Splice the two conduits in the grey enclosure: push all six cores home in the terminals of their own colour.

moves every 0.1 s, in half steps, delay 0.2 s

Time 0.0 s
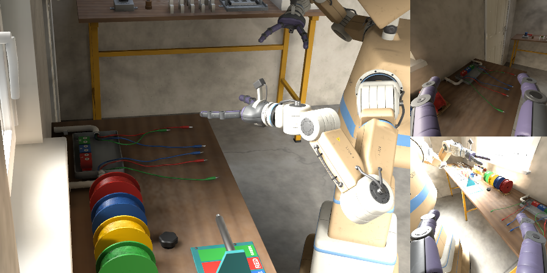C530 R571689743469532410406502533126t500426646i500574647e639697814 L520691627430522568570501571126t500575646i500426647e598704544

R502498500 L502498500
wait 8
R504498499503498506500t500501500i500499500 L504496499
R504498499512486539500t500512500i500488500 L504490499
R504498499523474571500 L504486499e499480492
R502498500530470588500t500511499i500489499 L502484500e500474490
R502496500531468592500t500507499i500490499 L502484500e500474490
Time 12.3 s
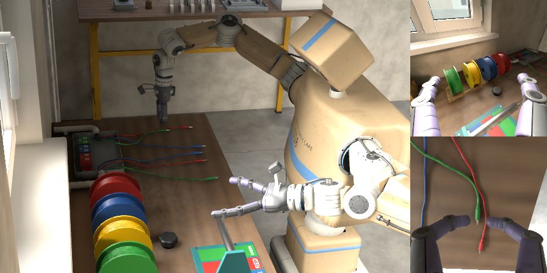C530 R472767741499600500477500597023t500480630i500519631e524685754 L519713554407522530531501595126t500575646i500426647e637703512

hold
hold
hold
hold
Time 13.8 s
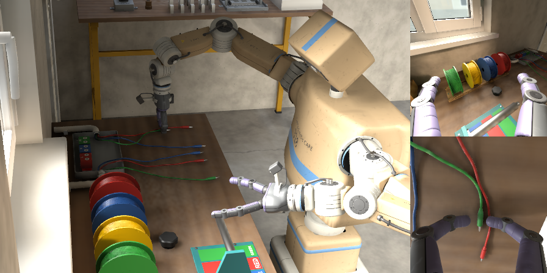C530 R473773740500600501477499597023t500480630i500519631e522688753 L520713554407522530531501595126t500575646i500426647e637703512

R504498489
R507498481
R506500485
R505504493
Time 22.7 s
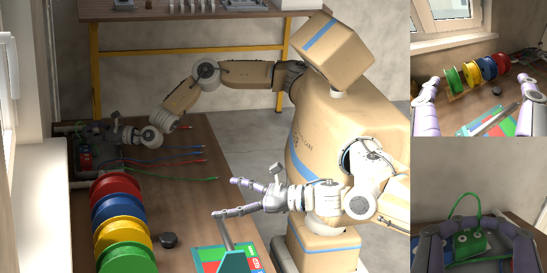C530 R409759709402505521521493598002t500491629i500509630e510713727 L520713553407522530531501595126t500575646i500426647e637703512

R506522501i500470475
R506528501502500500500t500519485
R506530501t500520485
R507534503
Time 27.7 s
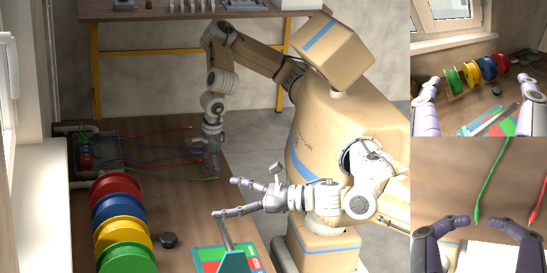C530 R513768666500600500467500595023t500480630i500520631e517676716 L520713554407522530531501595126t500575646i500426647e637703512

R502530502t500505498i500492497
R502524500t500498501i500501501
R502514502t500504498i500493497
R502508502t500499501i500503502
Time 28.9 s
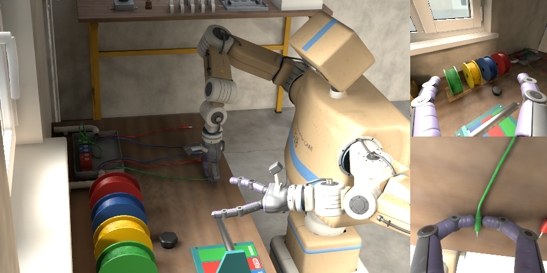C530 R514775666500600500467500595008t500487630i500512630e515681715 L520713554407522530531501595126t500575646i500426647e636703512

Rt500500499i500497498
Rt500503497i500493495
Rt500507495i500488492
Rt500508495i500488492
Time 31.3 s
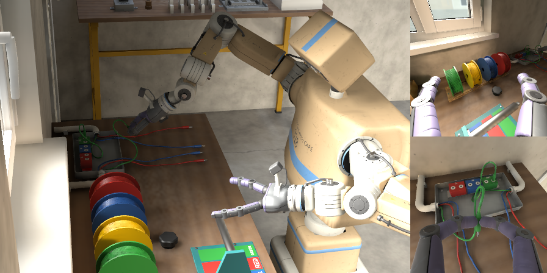C530 R443748695420560509511500599002t500490629i500509630e518679733 L520713554407522530531501595126t500575646i500426647e637704512

R398506530508508547500e473580494
R407512525508508549500e473580482
R422516516508506549500e479574469
R440516507509504545500e481568458
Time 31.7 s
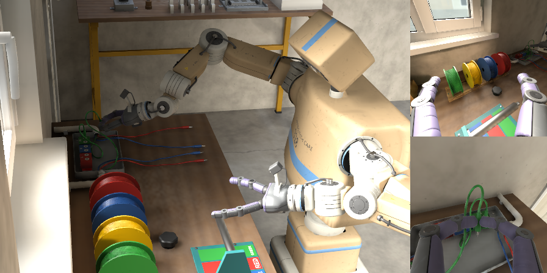C530 R423748702408535516517500598002t500490629i500509630e513691733 L520713554407522530531501595126t500575646i500426647e637703512

R460516500508504537500
R481510497504502524500
hold
hold
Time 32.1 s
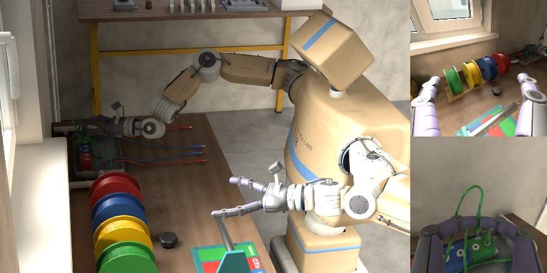C530 R410750703403506522522500598002t500490629i500509630e510706724 L520713554407522530531501595126t500575646i500426647e637703512

R502498502500498500500
hold
hold
R502520502
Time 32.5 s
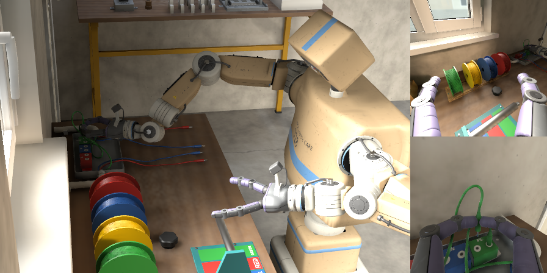C530 R410751703402505521521500598002t500490629i500509630e510706723 L520713554407522530531501595126t500575646i500426647e637703512

R502540502
R502540502e499536494
R502524502e500530500
R503514506
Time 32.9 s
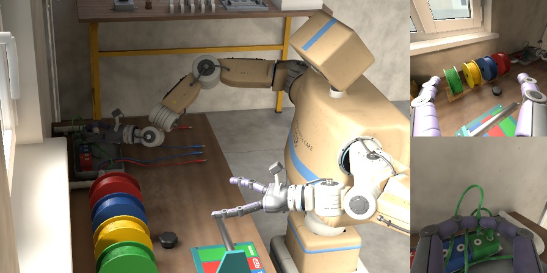C530 R410757703402505521521500598002t500490629i500509630e509710722 L520713554407522530531501595126t500575646i500426647e637703512

R504508501
R504504501
hold
hold
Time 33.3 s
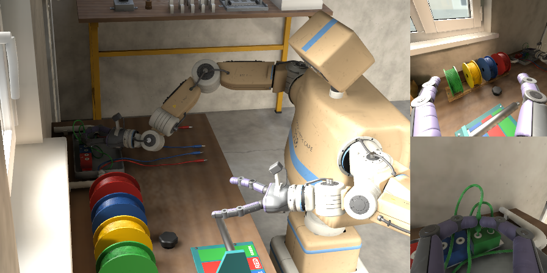C530 R411759703402505521521500598002t500491629i500509630e509712722 L520713554407522530531501595126t500575646i500426647e637704512

R504508501t500518487i500471477
R504516501t500519486i500470475
R506522501
R504524501t500520485i500470474
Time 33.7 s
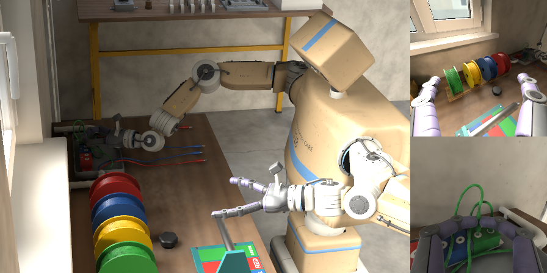C530 R411759703402505521521500598001t500491629i500508630e509712722 L520713554407522530531501595126t500575646i500426647e637704512

R506530501
R506534501
R506534501
hold
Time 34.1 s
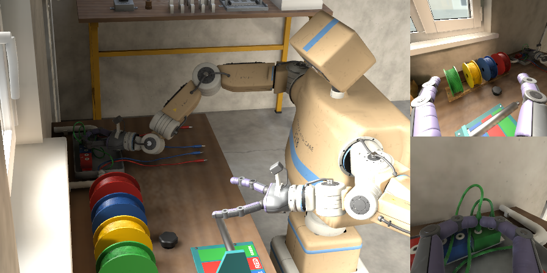C530 R411762703402504522522501598001t500491629i500509630e510715721 L520713553407522530531501595126t500575646i500426647e636704511

hold
R502512502
R502502502
R502496502
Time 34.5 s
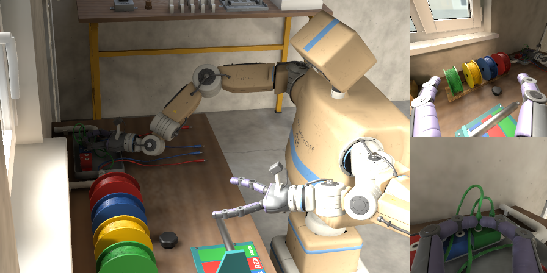C530 R411762703402504521522501598001t500491629i500509630e509715721 L520713553407522530531501595126t500575646i500426647e636704511

R500492502
hold
hold
hold
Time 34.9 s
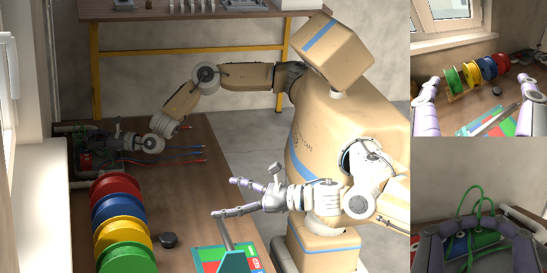C530 R411761703402505521521500598001t500491629i500509630e509714722 L519713554407522530531501595126t500575646i500426647e636704511

hold
Rt500517487i500472477
R502496502t500507494i500485489
R502498502t500494501i500503499
Rt500489502i500511500
Rt500489503i500512501
R506500501t500491501i500511501
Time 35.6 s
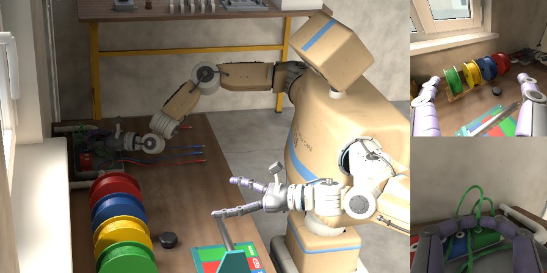C530 R411761703402505521521500598005t500488629i500510629e509714722 L520713554407522530531501595126t500575646i500426647e637704512

R510500500499500494500t500494500i500504501
R516496501498498488500
R535492501496496474500i500499500
R555488499492492461500
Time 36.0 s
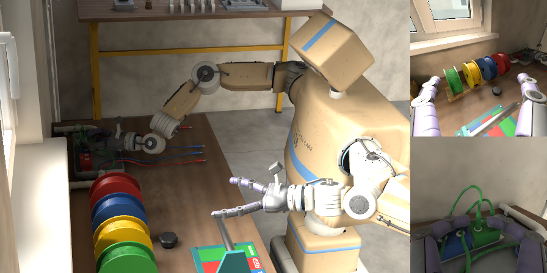C530 R412761703403508521521500598026t500478630i500521631e509712724 L520713554407522530531501595126t500575646i500426647e637704512

R571482499490490453500t500499500i500499500
R577480502492490451500t500503500
R584480507494490450500
R593482512494490450500t500503500
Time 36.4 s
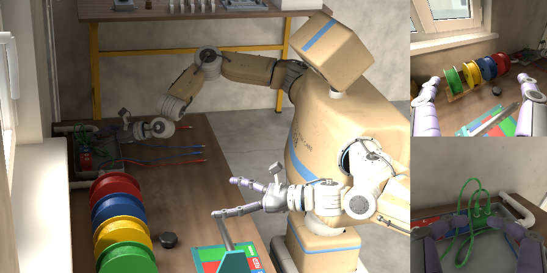C530 R422760702406531515516500599027t500476630i500520631e512704735 L520713554407522530531501595126t500575646i500426647e637704512

R602484516494492450500
R613484521496492450500t500501500
R617488524498490450500e530448536
R621490525498488450500e537432531
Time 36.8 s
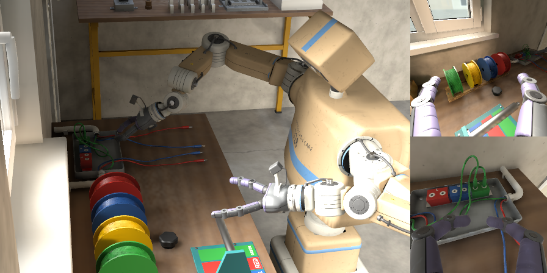C530 R441758703421561506508500600023t500480630i500519631e517697747 L520713554407522530531501595126t500575646i500426647e637704512

R621494525500490449500e541430528
R624498527500490449500e543440526
R624502529502488451500e541454526
R622510529502486451500e536468525
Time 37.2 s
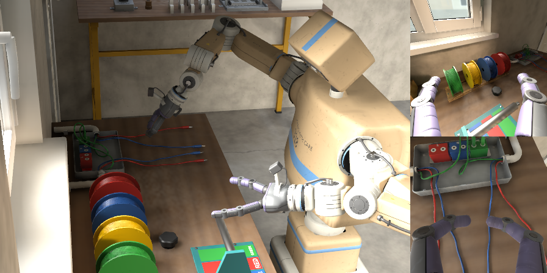C530 R469756708449586500499500600023t500480630i500519631e527682756 L520713554407522530531501595126t500575646i500426647e637703512

R616520528504484451500e523486519
R603530526506482450500
R572542519505484457500
R547546513507486465500
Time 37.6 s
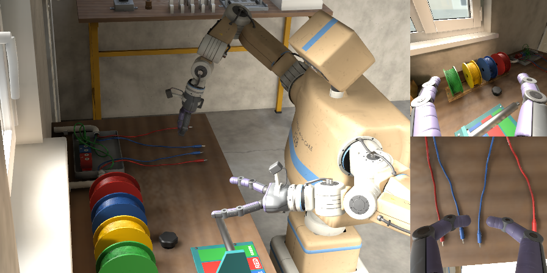C530 R494760714479598498488500599023t500480630i500519631e532679761 L520713554407522530531501595126t500575646i500426647e636703512

R521530507503490479500
R509510503501496492500
hold
hold
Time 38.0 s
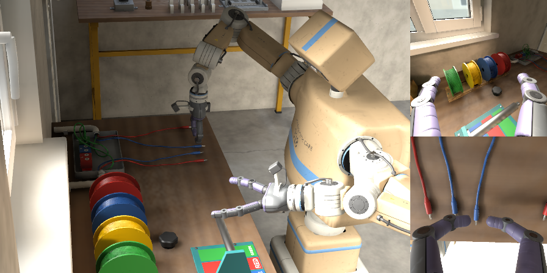C530 R502767716500600500479500598023t500480630i500519631e530681759 L519713554407522530531501595126t500575646i500426647e636703512

R501516504
R499532506
R501532506
R501516504
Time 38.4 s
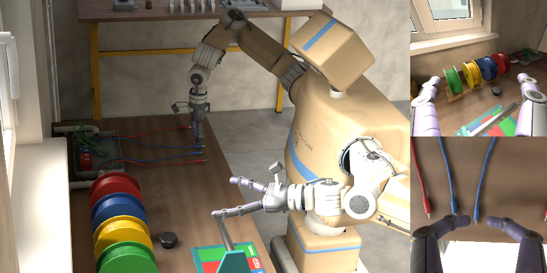C530 R503769716500600500479500598023t500480630i500519631e529682759 L520713554407522530531501595126t500575646i500426647e637703512

R502506502
hold
R501498504
R501498506
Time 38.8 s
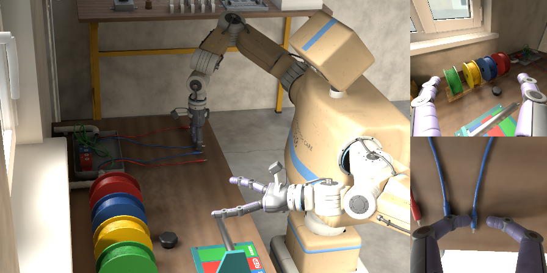C530 R502774717500600500479500598023t500480630i500519631e528685760 L520713554407522530531501595126t500575646i500426647e637703512

R501502506
R501504504
R500504502
R502504502
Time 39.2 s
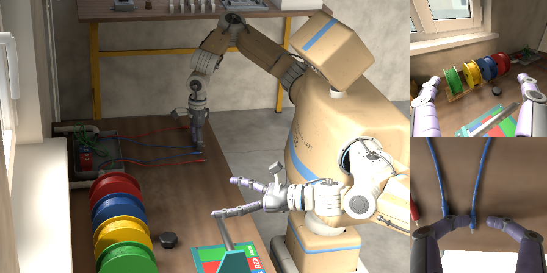C530 R502774717500600500479500598023t500480630i500519631e528685760 L520713554407522530531501595126t500575646i500426647e637703512

hold
hold
hold
Rt500505500i500495500
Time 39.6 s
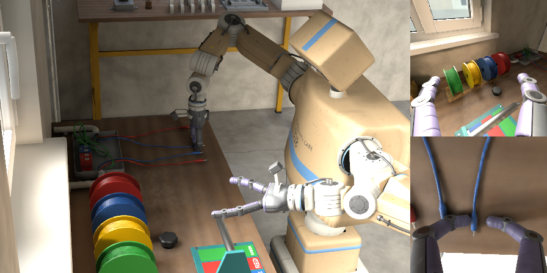C530 R502775717500600500479500598023t500480630i500519631e528686760 L520713554407522530531501595126t500575646i500426647e636703512

hold
Ri500495500
Rt500503500i500495500
Ri500495500
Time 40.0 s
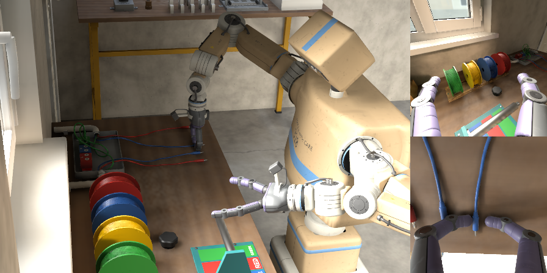C530 R502775717500600500479500598016t500484630i500516631e528686760 L520713554407522530531501595126t500575646i500426647e636703512

Rt500503500i500495500
Rt500503500i500495500
Rt500504500i500495500
Rt500501499i500497498
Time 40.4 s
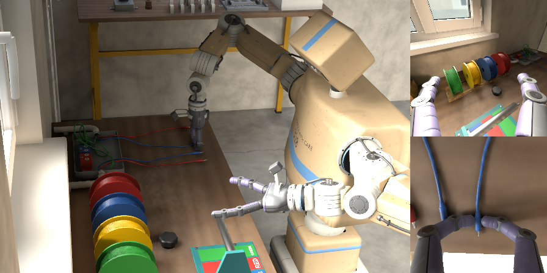C530 R502775717500600500479500598008t500487630i500511631e528686760 L520713554407522530531501595126t500575646i500426647e636703512

Rt500504496i500492494
Rt500507494i500487490
Rt500508494i500487491
Rt500508495i500487492
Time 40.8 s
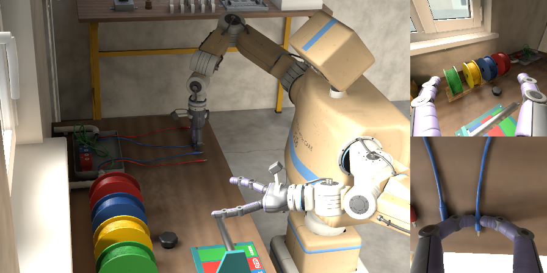C530 R502775717500600500479500598005t500488630i500509630e528686760 L520713554407522530531501595126t500575646i500426647e636703512

Rt500508496i500487493
hold
hold
hold
R496480501498506511500t500512492i500481486
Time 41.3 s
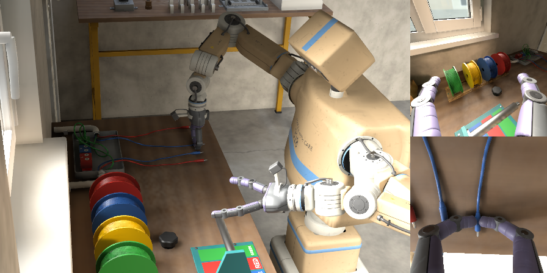C530 R502775717500600500479500598003t500489629i500508630e528686760 L520713554407522530531501595126t500575646i500426647e636703512

R489460498497512521500t500514490i500477483
R470444493495518531500t500515490i500476482
R447438486496520539500e514470500
R424438480497520543500e501470484
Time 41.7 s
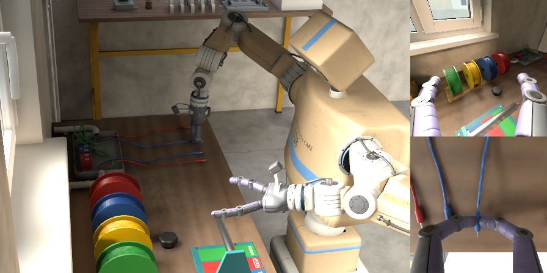C530 R500770717490599499485500599002t500490629i500508630e530684762 L520713554407522530531501595126t500575646i500426647e637703512

R407442474497518543500e489474469
R395450474499516545500e480482461
R393458475501514544500e472488454
R390466473501514544500e467494446
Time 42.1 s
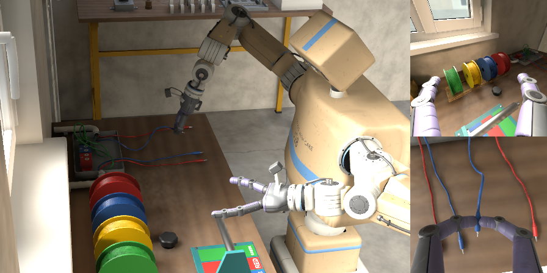C530 R482758712461592500499500600002t500490629i500508630e531679760 L520713554407522530531501595126t500575646i500426647e636703512

R388470471501512544500
R386476472503510544500
R388482471505510546500
R388488473506510548500
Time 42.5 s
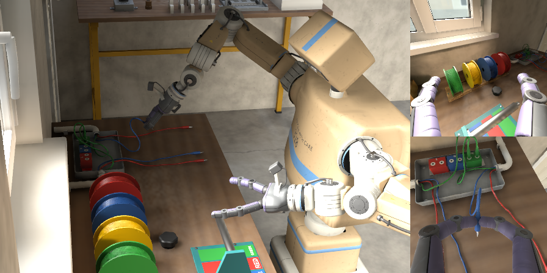C530 R455750706432573506509500600002t500490629i500508630e523678746 L520713554407522530531501595126t500575646i500426647e636703512

R390492473506508550500
R395498476506506552500e460562441
R403506479508506551500e465572443
R416512483508506549500e467578445
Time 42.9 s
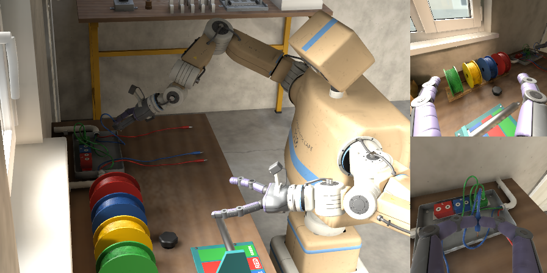C530 R434747700415551513515500599002t500490629i500508630e517683736 L520713554407522530531501595126t500575646i500426647e637703512

R427516485510506549500e476578439
R444520491509504545500
R462516492508502537500
R481510495506500523500
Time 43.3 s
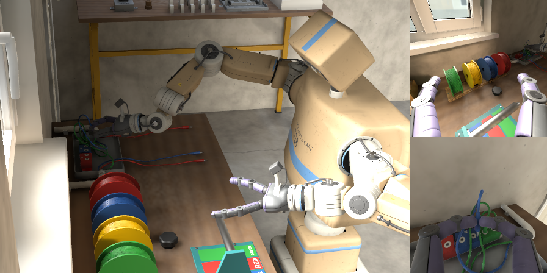C530 R415750697403516521521500598002t500490629i500508630e510701721 L520713554407522530531501595126t500575646i500426647e637703512

hold
hold
hold
hold
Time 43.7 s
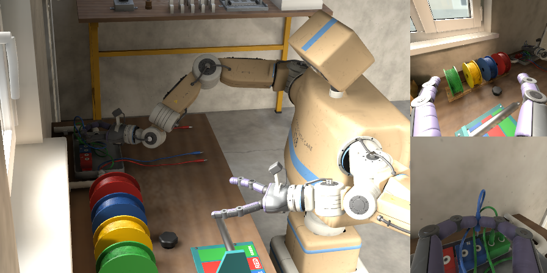C530 R412751696402505521521500598002t500490629i500508630e509705716 L520713554407522530531501595126t500575646i500426647e637703512

hold
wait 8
R503518504e500522500
R503536506e500538502
R503538506
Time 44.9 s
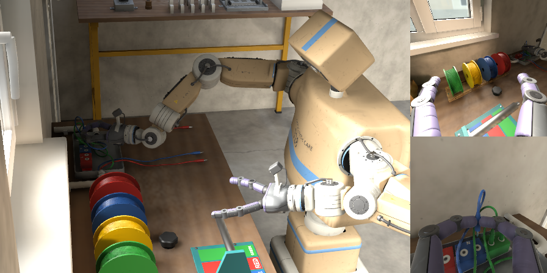C530 R412751696402505521521500598002t500490629i500508630e509705716 L520713554407522530531501595126t500575646i500426647e637703512

R503522506
R502512502
R502508502
hold
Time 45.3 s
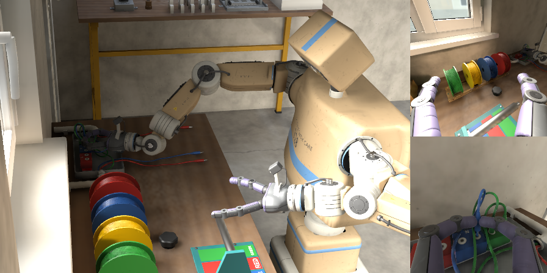C530 R412758696402505521521500598002t500490629i500508630e509711716 L520713554407522530531501595126t500575646i500426647e637703512

hold
hold
R504508501t500519486i500471476
R506514501t500520485i500470474
R506522501
